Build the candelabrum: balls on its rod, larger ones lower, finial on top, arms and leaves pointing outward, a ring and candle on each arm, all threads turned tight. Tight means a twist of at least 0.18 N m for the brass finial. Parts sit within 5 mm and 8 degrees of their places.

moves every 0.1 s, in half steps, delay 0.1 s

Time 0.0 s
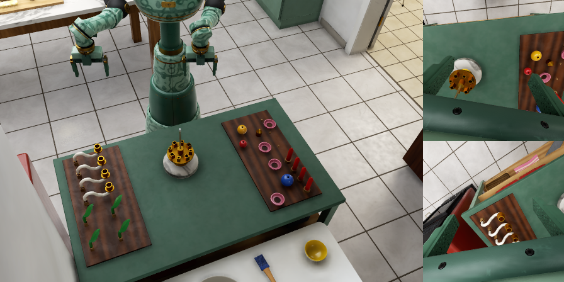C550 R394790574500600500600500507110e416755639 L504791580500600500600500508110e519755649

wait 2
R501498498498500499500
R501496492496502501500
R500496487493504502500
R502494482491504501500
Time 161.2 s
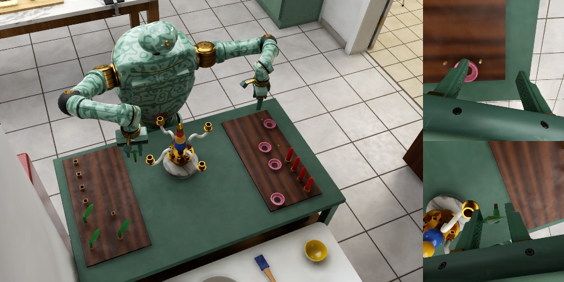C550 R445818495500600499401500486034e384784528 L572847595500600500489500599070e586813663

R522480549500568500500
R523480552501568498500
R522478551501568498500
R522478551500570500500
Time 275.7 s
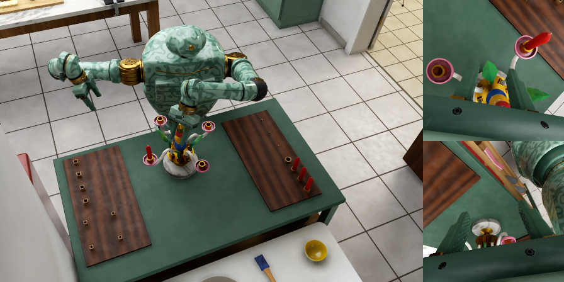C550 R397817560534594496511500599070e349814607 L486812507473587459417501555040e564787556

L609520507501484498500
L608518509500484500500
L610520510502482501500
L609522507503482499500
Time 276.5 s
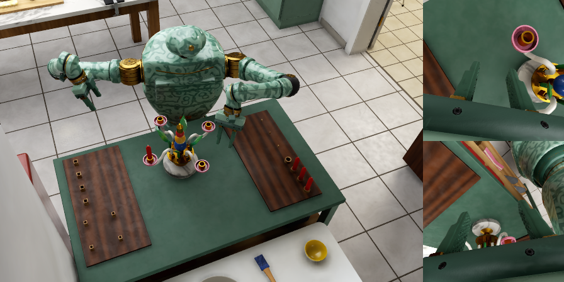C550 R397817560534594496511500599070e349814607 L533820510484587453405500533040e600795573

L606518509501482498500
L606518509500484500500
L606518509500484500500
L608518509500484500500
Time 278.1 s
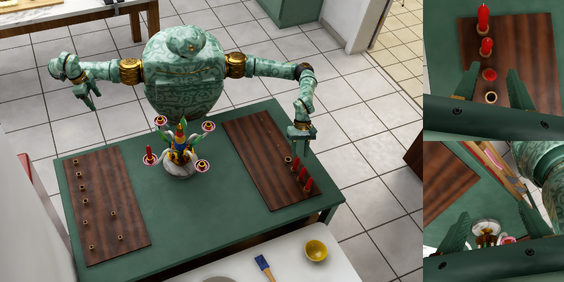C550 R397817560534594496511500599070e349814607 L612844516504587450400500493040e624813613

hold
L497520501
L497542501
L499550502
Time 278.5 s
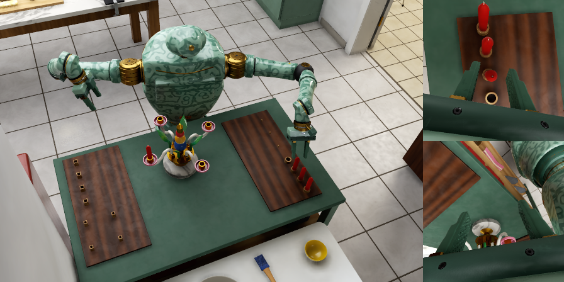C550 R397817560534594496511500599070e349814607 L612847516504587450400500493040e624813613

L499548502
L499542502
L500534500
L500518500
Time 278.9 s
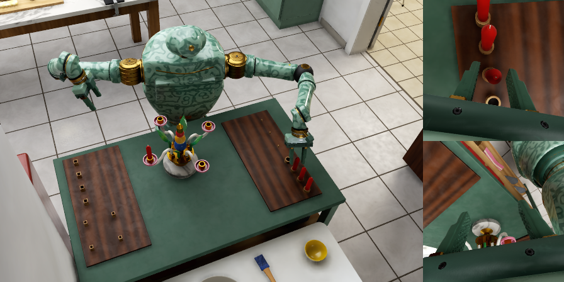C550 R397817560534594496511500599070e349814607 L611857516504587450400500493040e624816614

hold
hold
L499498502500500500476
hold
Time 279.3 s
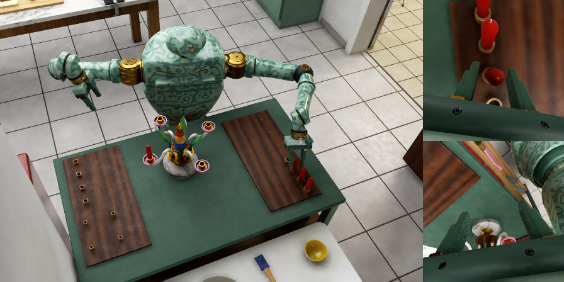C550 R397817560534594496511500599070e349814607 L611860516504587450400500493040e624817614

hold
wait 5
L500496500
L500484500
L500472500498500499491
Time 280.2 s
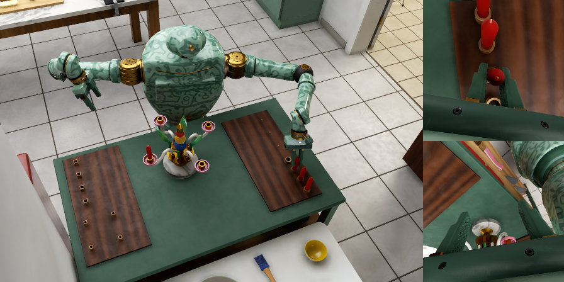C550 R397817560534594496511500599070e349814607 L611859516504587450400500493019e624817614

L499468502500500500491
L499470502500500500491
L500482500
hold
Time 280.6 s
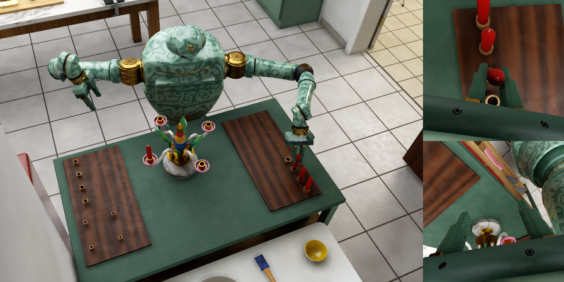C550 R397817560534594496511500599070e349814607 L611853516504586450400500493018e624815614

hold
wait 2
L496474501
L488450498
L464434495500504500500e495476477
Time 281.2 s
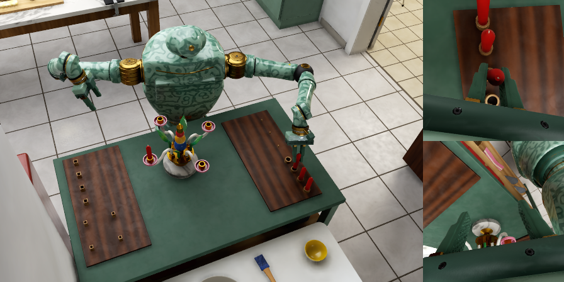C550 R397817560534594496511500599070e349814607 L611851516504586450400500493018e624815614

L438432491500506500500
L416442486500506500500
L403460482502508501500
L399468482502508501500
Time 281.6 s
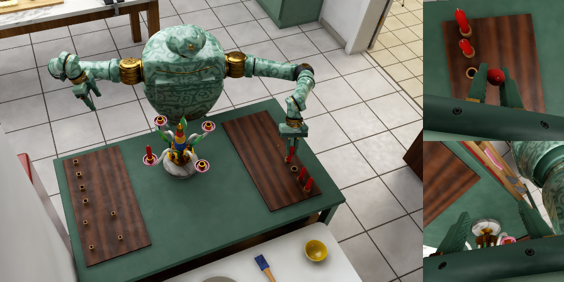C550 R397817561534594496511500599070e349814607 L599837514502586450400500496018e622810607

L398470484499508502500
L396468484497508501500e472470443
L399470482500508500500e467472439
L399470482500508500500e461474437
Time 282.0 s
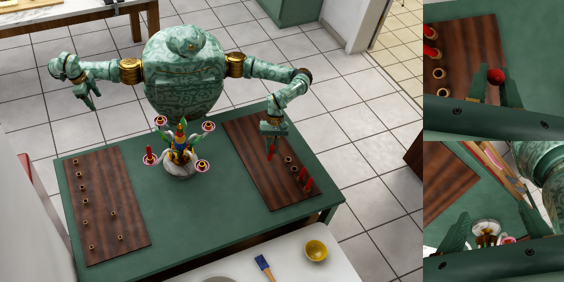C550 R397817561534594496511500599070e349814607 L576831510499586450400500502018e617805594

L397472482500508500500
L399470482500510500500
L397470482499510502500
L396470484499508502500
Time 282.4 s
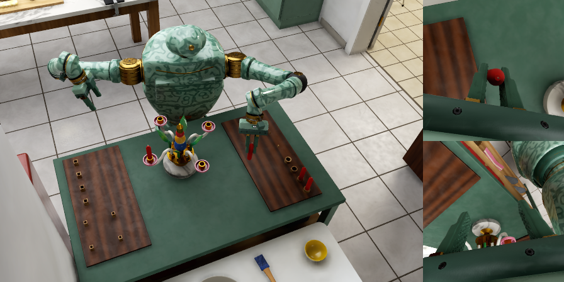C550 R397817560534594496511500599070e349814607 L554825506496587450400501508018e607799580

L398470484500508500500
L398468484500508500500
L396470484499508502500
L397474482497508501500
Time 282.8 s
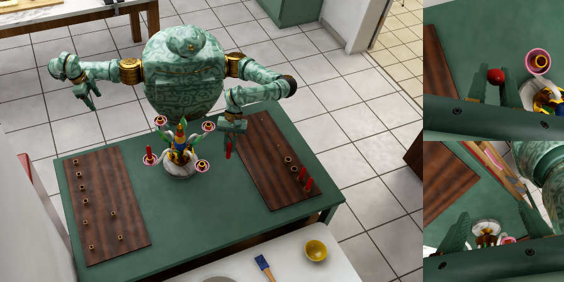C550 R397817560534594496511500599070e349814607 L532818502493587451401500514018e593793568

L404482484498506499500
L428500490
L456514492497502501500
L482512496
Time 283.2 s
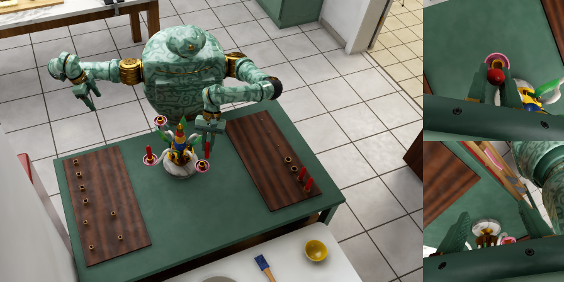C550 R397817560534594496511500599070e349814607 L511815498492587451402501518018e577788560

hold
hold
L500500500
L499502496502500501500
